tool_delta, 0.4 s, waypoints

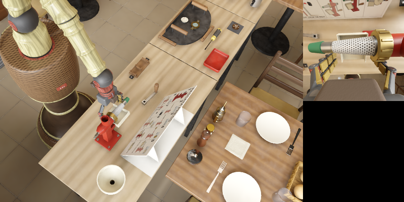R -138 1218 624, 5 100 -4, -55 0 -83, 114. Base. Camera 1328, 5 87 49, 100 -5 0

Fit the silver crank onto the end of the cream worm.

R491467452502500511460 B500500500
